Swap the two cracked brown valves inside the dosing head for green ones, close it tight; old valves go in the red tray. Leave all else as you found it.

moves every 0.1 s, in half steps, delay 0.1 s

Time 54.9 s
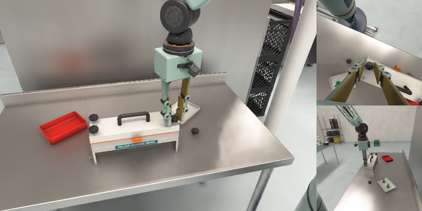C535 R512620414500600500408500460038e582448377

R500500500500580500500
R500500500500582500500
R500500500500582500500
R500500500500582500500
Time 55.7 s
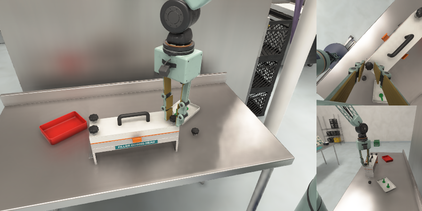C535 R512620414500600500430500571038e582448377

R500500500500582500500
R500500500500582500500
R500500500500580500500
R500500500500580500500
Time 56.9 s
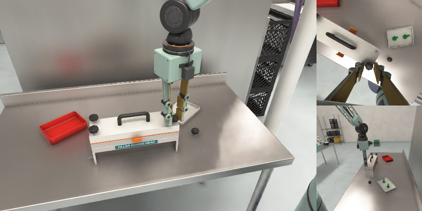C535 R513620414500600500586500550038e582448377

R500500500500582500500
R500500500500580500500
R500500500500580500500
R500500500500580500500
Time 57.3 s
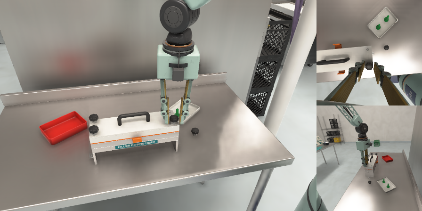C535 R513620414500600500600500492038e582448377

R500500500500582500500
R500500500500582500500
R500500500500580500500
R500500500500580500500
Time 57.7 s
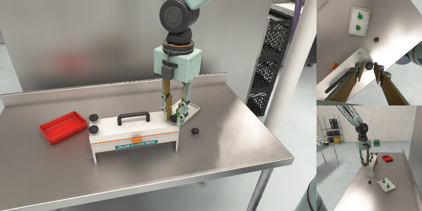C535 R513620414500600500577500437038e582448377

R500500500500582500500
R500500500500580500500
R500500500500580500500
R500500500500582500500
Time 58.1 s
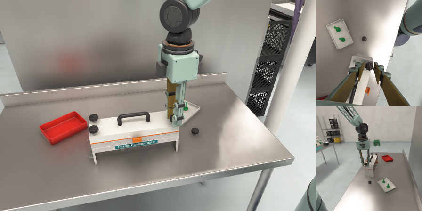C535 R513620414500600500528500404038e582448377

R500500500500570500462
R500500500500514500500
R500500500500452500500
R500500500500422500500
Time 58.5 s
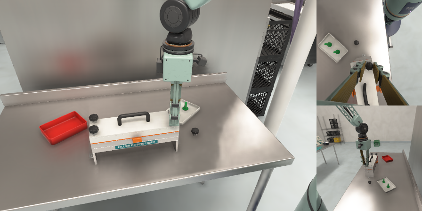C535 R513620414500600500500500400030e582448378

R500500500500418500500
R500500500500418500500
R500500500501418502500
R500500500501418502500
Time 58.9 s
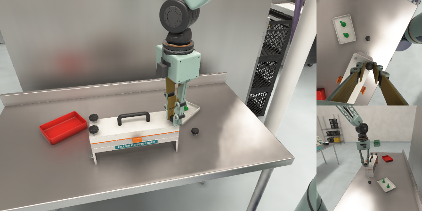C535 R512620414500600500557500418030e582448377

R500500500500418500500
R500500500500418500500
R500500500500420500500
R500500500500420500500
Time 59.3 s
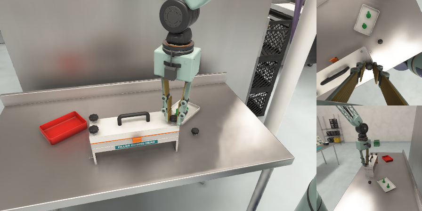C535 R512620414500600500594500466030e582448377

R500500500500418500500
R500500500500418500500
R500500500500418500500
R500500500500420500500
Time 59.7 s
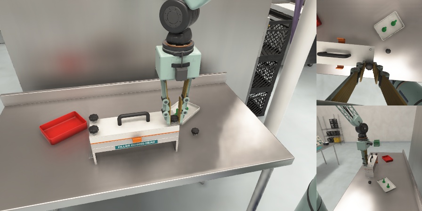C535 R512620414500600500597500525030e582448377

R500500500500420500500
R500500500500418500500
R500500500498418501500
R500500500498420501500
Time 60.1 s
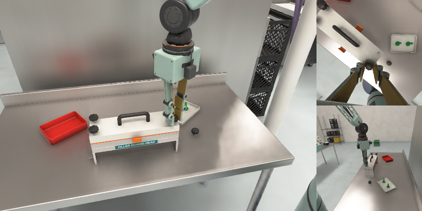C535 R512620414500600500565500576030e582448377

R500500500500420500500
R500500500500418500500
R500500500498418501500
R500500500500420500500
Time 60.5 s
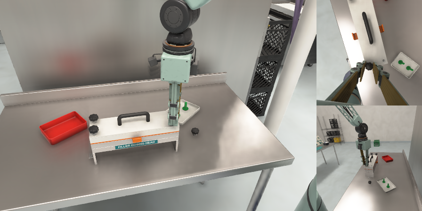C535 R512620413500600500510500599030e582448377

R500500500500420500500
R500500500499418498500
R500500500500418500500
R500500500500418500500
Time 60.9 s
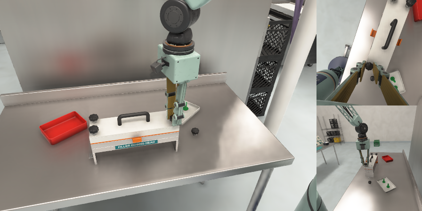C535 R512620413500600500452500588030e582447377

R500500500499420498500
R500500500499420498500
R500500500500418500500
R500500500499418498500
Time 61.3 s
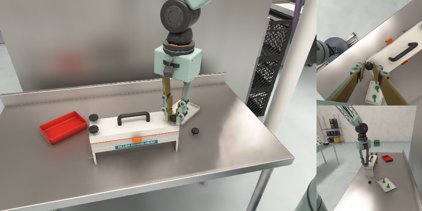C535 R512620413500600500411500545030e583447377

R500500500499418498500
R500500500500420500500
R500500500499418498500
R500500500499418498500
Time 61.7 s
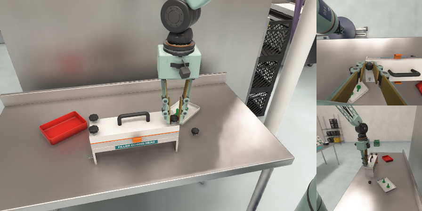C535 R512620413500600500401500486030e583447377

R500500500500418500500
R500500500500418500500
R500500500500426500500
R500500500500454500500
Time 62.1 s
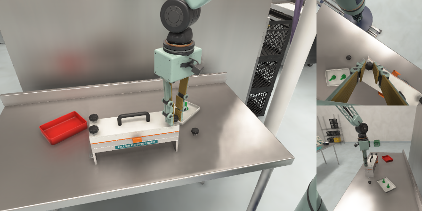C535 R512620413500600500427500432030e583447377

R500500500500482500500
hold
hold
R500500500500534500510
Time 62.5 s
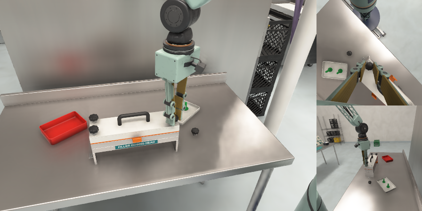C535 R513620413500600500437500422030e583447377

R500500500500568500508
R500500500500582500500
R500500500500582500500
R500500500500580500500
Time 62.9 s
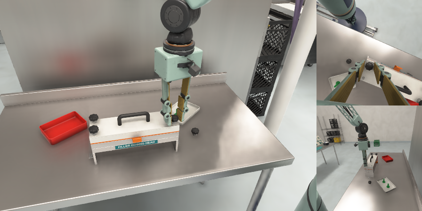C535 R513620413500600500409500459038e583447377

R500500500500580500500
R500500500500580500500
R500500500499582498500
R500500500499582498500
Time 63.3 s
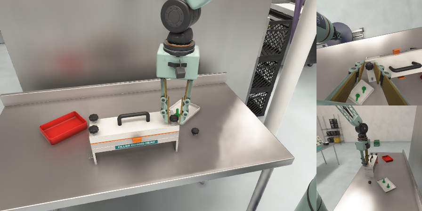C535 R513620413500600500402500518038e583447377

R498500501500582500500
R500500500502580499500
R500500500500580500500
R500500500500580500500
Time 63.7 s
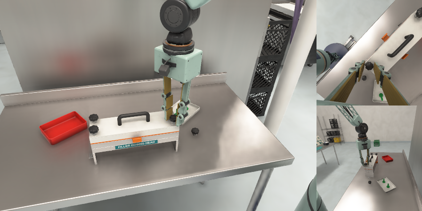C535 R512620413500600500430500571038e582448377

R500500500500582500500
R499500498500580500500
R500500500500580500500
R500500500500582500500
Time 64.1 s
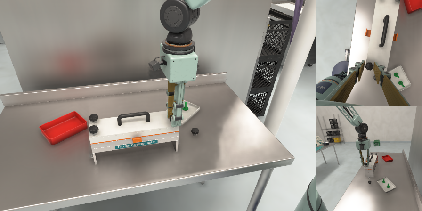C535 R512620413500600500483500598038e582448377

R500500500500582500500
R500500500500580500500
R500500500500580500500
R500500500500580500500
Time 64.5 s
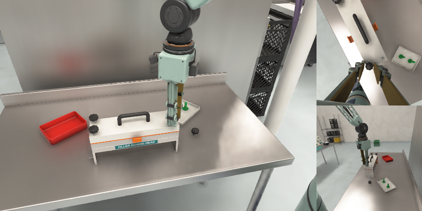C535 R512620413500600500542500591038e583447377

R500500500500582500500
R500500500500580500500
R500500500500580500500
R500500500500582500500
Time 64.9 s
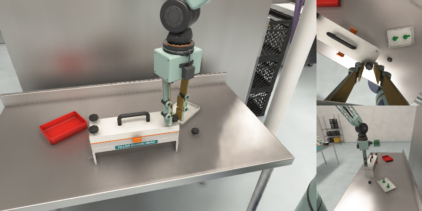C535 R512620413500600500586500551038e583447377

R500500500500582500500
R500500500500580500500
R500500500500580500500
R500500500500580500500
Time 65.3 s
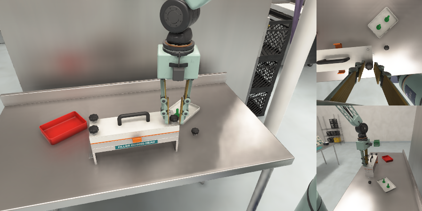C535 R512620413500600500600500493038e582448377

R500500500500580500500
R500500500500582500500
R500500500500582500500
R500500500500580500500
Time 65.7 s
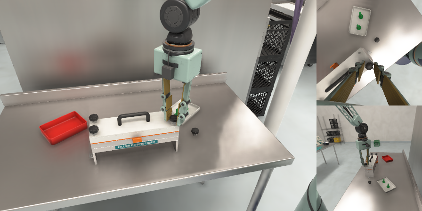C535 R512620413500600500578500437038e582448377

R500500500500580500500
R500500500500580500500
R500500500500580500500
R500500500500580500500
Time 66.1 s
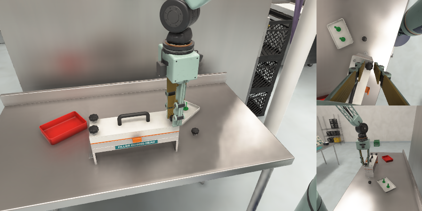C535 R512620413500600500529500404038e582448377

R500500500500570500462
R500500500500514500500
R500500500500454500500
R500500500500422500500
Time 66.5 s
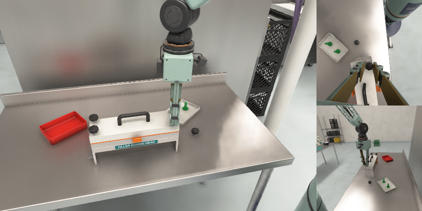C535 R513620413500600500501500400031e582448377

R500500500500416500500
R500500500500418500500
R500500500500420500500
R500500500500418500500
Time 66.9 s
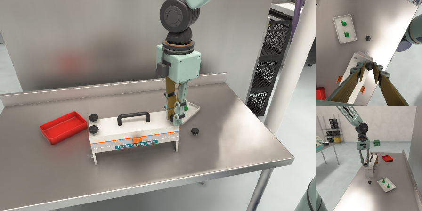C535 R512620414500600500558500419030e582448377

R500500500500418500500
R500500500500420500500
R500500500500420500500
R500500500500418500500
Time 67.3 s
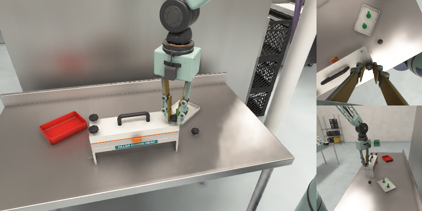C535 R512620414500600500594500466030e582448377

R500500500500418500500
R500500500500418500500
R500500500500420500500
R500500500500420500500
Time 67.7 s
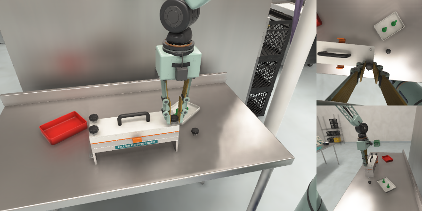C535 R512620414500600500597500526030e582448377

R500500500500418500500
R500500500500418500500
R500500500500420500500
R500500500500420500500
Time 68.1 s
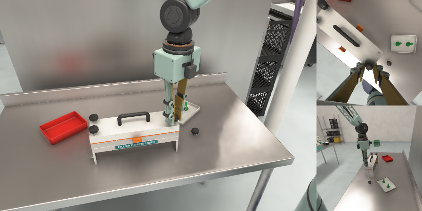C535 R512620414500600500565500576030e583447377

R500500500500420500500
R500500500500420500500
R500500500500418500500
R500500500500418500500
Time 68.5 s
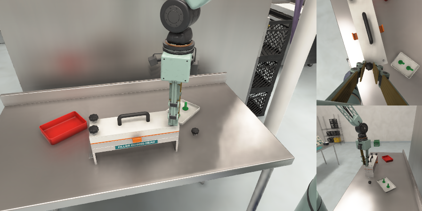C535 R512620413500600500510500599030e583447377

R500500500500420500500
R500500500500420500500
R500500500500418500500
R500500500500418500500
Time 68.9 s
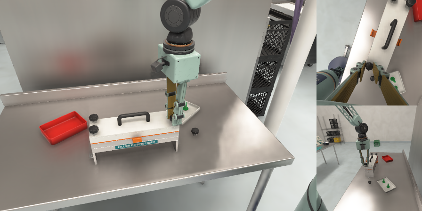C535 R512620413500600500452500588030e583447377

R500500500500420500500
R500500500500420500500
R500500500500418500500
R500500500500418500500
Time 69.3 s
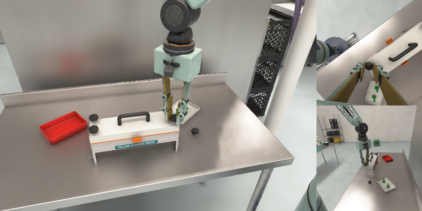C535 R512620413500600500410500544030e583447377

R500500500500420500500
R500500500500420500500
R500500500500420500500
R500500500500418500500
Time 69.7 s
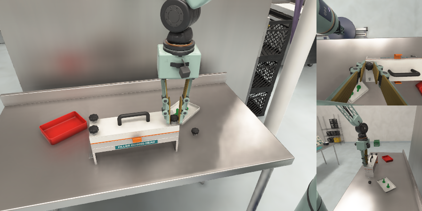C535 R512620413500600500401500486030e583447377

R500500500500418500500
R500500500500418500500
R500500500500424500500
R500500500500452500500
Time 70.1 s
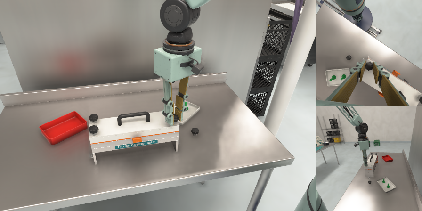C535 R512620413500600500427500432030e583447377

hold
hold
hold
R500500500500534500510
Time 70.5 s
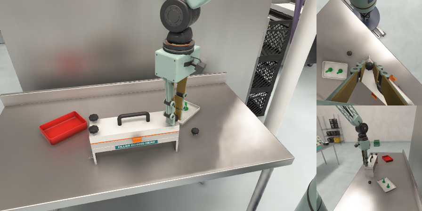C535 R512620413500600500437500423030e583447377

R500500500500568500508
R500500500502580499500
R500500500500580500500
R500500500500580500500
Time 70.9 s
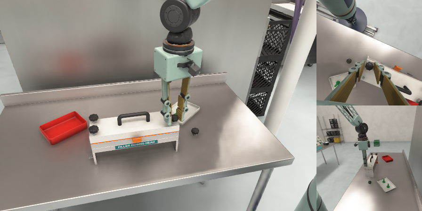C535 R512620413500600500409500459038e583447377

R501500502500582500500
R499500498500582500500
R500500500500580500500
R500500500500580500500
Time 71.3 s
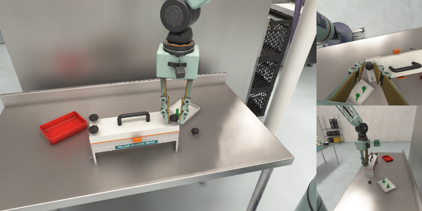C535 R513620413500600500402500518038e583447377

R500500500500580500500
R500500500500580500500
R498500501500580500500
R500500500500580500500
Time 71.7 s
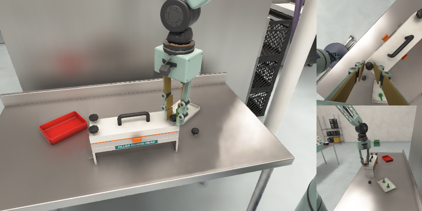C535 R513620413500600500429500570038e583447377

R500500500500580500500
R500500500500580500500
R500500500500580500500
R500500500500580500500
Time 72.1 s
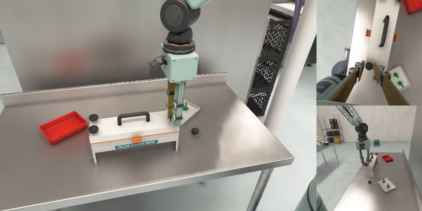C535 R512620414500600500481500598038e583447377

R500500500500580500500
R500500500500580500500
R500500500500580500500
R500500500500580500500
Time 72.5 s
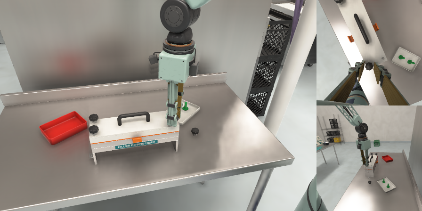C535 R512620413500600500540500592038e583447377

R500500500500580500500
R500500500500578500500
R500500500500580500500
R500500500500580500500
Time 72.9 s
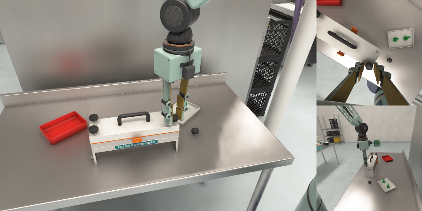C535 R512620413500600500584500554038e583447377

R500500500500580500500
R500500500500580500500
R500500500500580500500
R500500500500580500500
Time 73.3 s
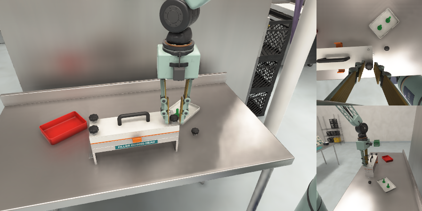C535 R512620413500600500600500496038e583447377

R500500500500580500500
R500500500500580500500
R500500500500580500500
R500500500500580500500
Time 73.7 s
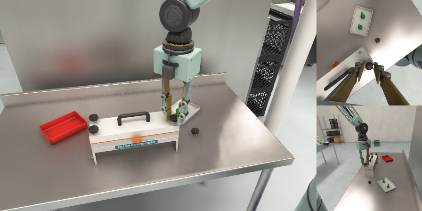C535 R512620413500600500580500441038e582448377

R500500500500580500500
R500500500500580500500
R500500500500580500500
R500500500500580500500
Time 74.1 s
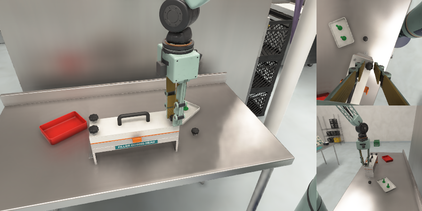C535 R512620414500600500533500406038e582448377

R500500500500570500462
R500500500500514500500
R500500500500454500500
R500500500501422502500
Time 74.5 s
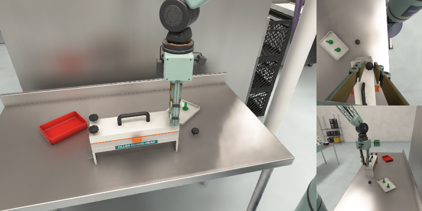C535 R512620414500600500506500400032e582448377

R500500500501418502500
R500500500500418500500
R500500500500420500500
R500500500500420500500
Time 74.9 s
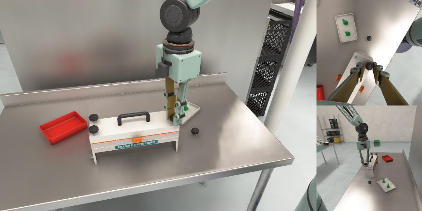C535 R512620414500600500562500421030e583447377

R500500500500420500500
R500500500500418500500
R500500500500420500500
R500500500500420500500
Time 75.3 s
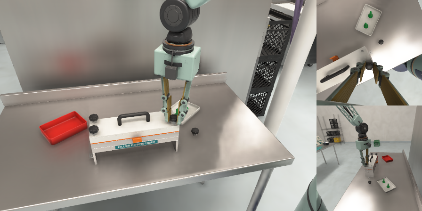C535 R512620414500600500595500470030e583448377

R500500500500420500500
R500500500500418500500
R500500500500420500500
R500500500500420500500
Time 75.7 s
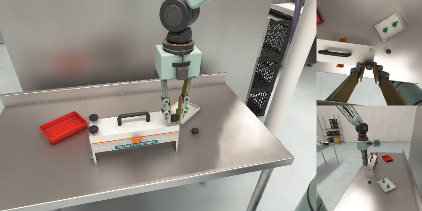C535 R512619414500600500596500529030e583448377

R500500500500420500500
R500500500500420500500
R500500500501420502500
R500500500500420500500
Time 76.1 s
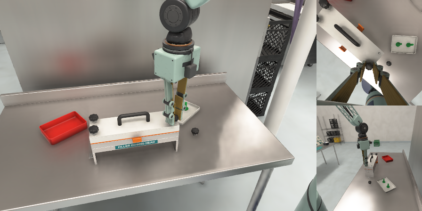C535 R512619413500600500563500578030e583447377

R500500500500420500500
R500500500500418500500
R500500500500420500500
R500500500500420500500
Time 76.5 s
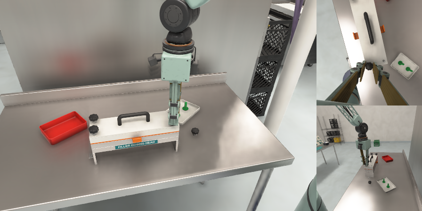C535 R512619413500600500507500600030e583447377

R500500500500420500500
R500500500500420500500
R500500500498420501500
R500500500500420500500
